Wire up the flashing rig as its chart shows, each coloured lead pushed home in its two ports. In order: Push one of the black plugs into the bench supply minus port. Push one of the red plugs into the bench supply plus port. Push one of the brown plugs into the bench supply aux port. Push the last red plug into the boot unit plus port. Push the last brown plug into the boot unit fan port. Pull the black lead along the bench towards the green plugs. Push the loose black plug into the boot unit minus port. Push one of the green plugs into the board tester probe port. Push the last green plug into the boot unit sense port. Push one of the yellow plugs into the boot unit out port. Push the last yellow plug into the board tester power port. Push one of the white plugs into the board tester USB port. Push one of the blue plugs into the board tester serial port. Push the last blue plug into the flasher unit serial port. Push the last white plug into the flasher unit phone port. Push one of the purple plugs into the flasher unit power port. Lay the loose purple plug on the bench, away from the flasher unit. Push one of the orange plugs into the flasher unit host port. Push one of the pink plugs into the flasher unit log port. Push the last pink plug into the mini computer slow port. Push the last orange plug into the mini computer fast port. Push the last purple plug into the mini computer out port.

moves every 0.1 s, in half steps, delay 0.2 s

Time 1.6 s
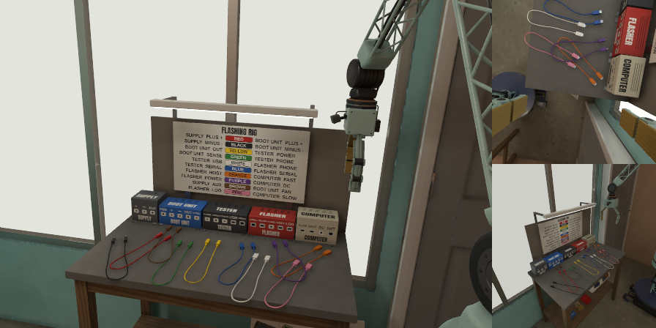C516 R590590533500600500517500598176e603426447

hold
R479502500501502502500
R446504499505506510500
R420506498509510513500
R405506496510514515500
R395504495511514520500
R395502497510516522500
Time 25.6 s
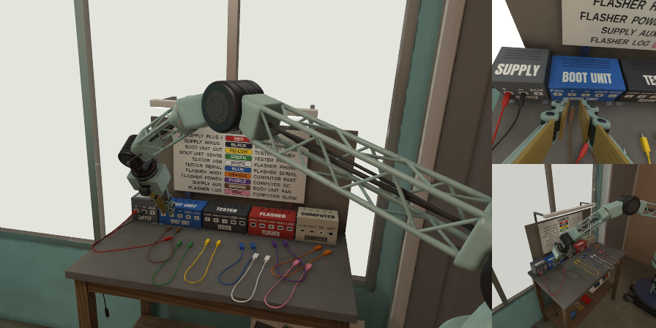C516 R428644589517582555596500471022e496525474

R500554500500506500500
R499568502500504500500
R500564500500504500500
R500550500
R500538500502500501500
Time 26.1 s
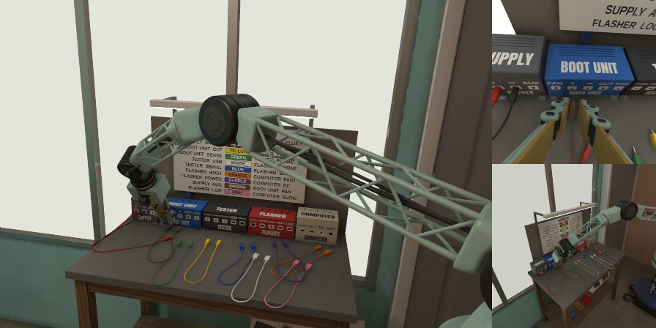C516 R428657589519582553594500467022e494537475

R500516500
hold
hold
hold
R500500500500500500490
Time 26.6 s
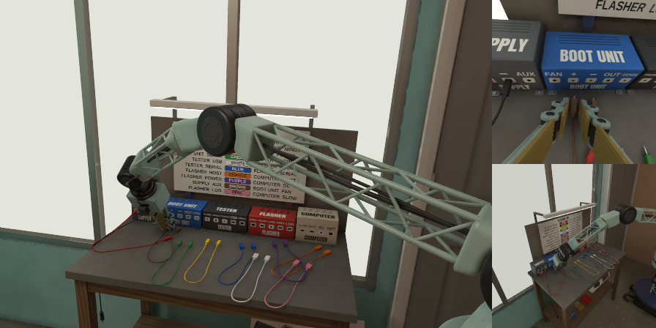C516 R428662589519582554594500467022e493540475

R500500500500500500490
R500500500500500500478
hold
hold
hold
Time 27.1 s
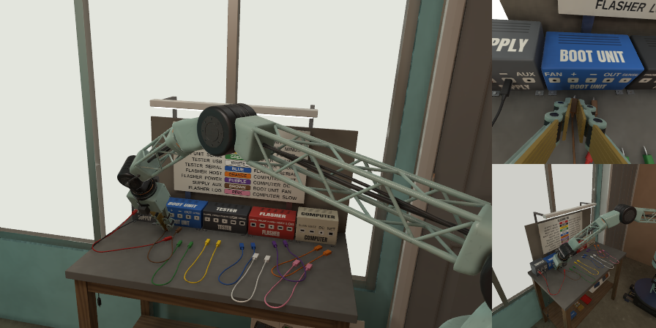C516 R428662589519582554594500467012e493540475

R500492500
R499466502
R496438501
R488422499499498502500
R468430501501492504500
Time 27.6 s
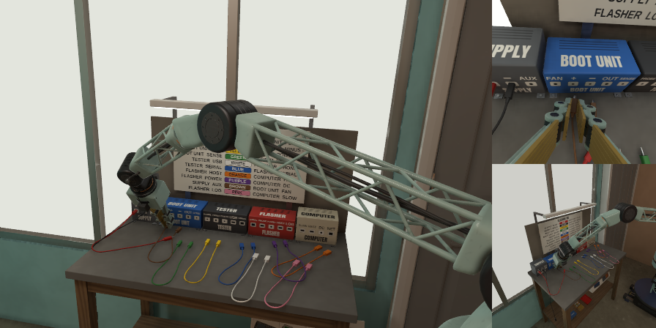C516 R427653589518582555595501467012e494535475

R439460503502486509500
R417496507503482511500
R421520513505484512500
R441526518505486510500
R469528522504490507500
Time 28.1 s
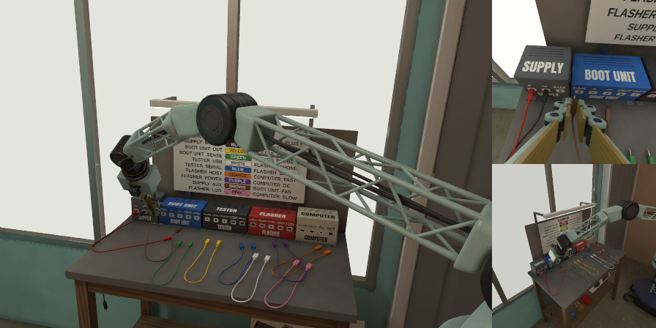C516 R412647590507582556597507477012e492537473

R491526518
R499516510
R501506502501498502500
hold
hold
